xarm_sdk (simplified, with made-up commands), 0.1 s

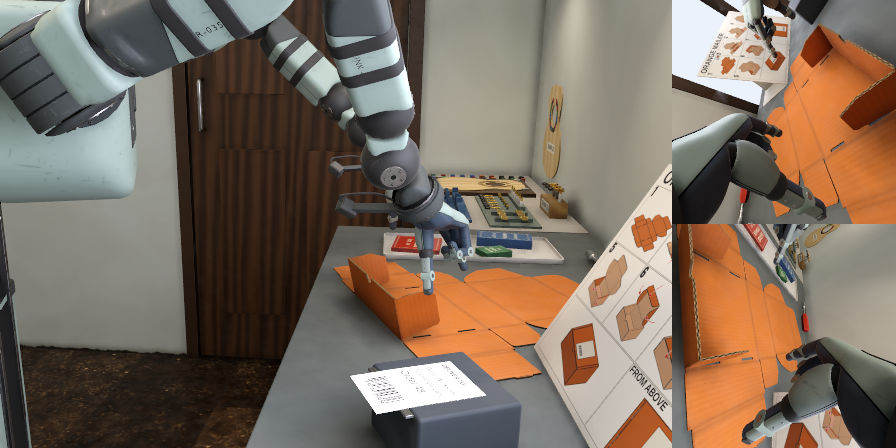R 529 -147 109, 18 -13 -97, 80 60 7, 60, tips 12 -10 103, 13 89 104, 5 36 63, -8 33 56. L 585 124 102, 20 -1 -98, -33 94 -8, 61, tips 13 11 103, 13 -89 104, 5 -36 63, -8 -34 56. Base. Camera 166 -906 390, 26 94 -25, 97 -26 1
right.set_servo_cartesian([529.4, -147.5, 108.7, 175.9, 12.2, 125.8])
right.set_gripper_position(636)
right.move_thumb(12.4, -10.4, 103.2)
right.move_index(12.8, 88.8, 103.6)
right.move_middle(5.3, 36.2, 62.5)
right.move_ring(-8.5, 33.3, 55.9)
left.set_servo_cartesian([584.8, 123.9, 102.4, -175.3, 10.8, -160.1])
left.set_gripper_position(640)
left.move_thumb(12.5, 10.7, 103.2)
left.move_index(13.0, -88.7, 103.9)
left.move_middle(5.2, -36.5, 62.7)
left.move_ring(-8.5, -33.6, 55.9)
base.move(0.0, 0.0, 0.0)

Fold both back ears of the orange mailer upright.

right.set_servo_cartesian([536.9, -148.2, 105.1, 175.4, 12.8, 128.2])
right.set_gripper_position(618)
right.move_thumb(12.4, -8.4, 104.2)
right.move_index(12.8, 86.8, 104.6)
right.move_middle(5.2, 36.2, 62.4)
right.move_ring(-8.5, 33.3, 55.8)
left.set_servo_cartesian([588.0, 126.3, 98.7, -174.9, 11.4, -160.0])
left.set_gripper_position(638)
left.move_thumb(12.6, 10.5, 103.5)
left.move_index(13.0, -88.3, 104.1)
left.move_middle(5.2, -36.4, 62.6)
left.move_ring(-8.6, -33.5, 55.7)
